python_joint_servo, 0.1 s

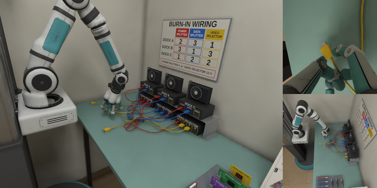R joints 3 20 134 32 43 34, 384 78 843, -18 37 -91, 40 -82 -42, 39, tips 0 28 99, 16 -2 146, 16 22 108, -16 22 108, -15 -2 145. Torso joints 633. Base. Camera 16 -758 1305, 56 75 -36, 81 -58 6
arm.servo_j([0.045, 0.348, 2.339, 0.563, 0.754, 0.597])
arm.gripper.move(0.039)
arm.move_thumb(0.000, 0.028, 0.099)
arm.move_index(0.016, -0.002, 0.146)
arm.move_middle(0.016, 0.022, 0.108)
arm.move_ring(-0.016, 0.022, 0.108)
arm.move_little(-0.015, -0.002, 0.145)
torso.move(0.633)
base.move(0.000, 0.000, 0.000)

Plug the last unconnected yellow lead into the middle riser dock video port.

arm.servo_j([0.046, 0.338, 2.337, 0.555, 0.768, 0.607])
arm.gripper.move(0.038)
arm.move_thumb(0.000, 0.028, 0.100)
arm.move_index(-0.002, -0.001, 0.136)
arm.move_little(0.003, 0.000, 0.134)
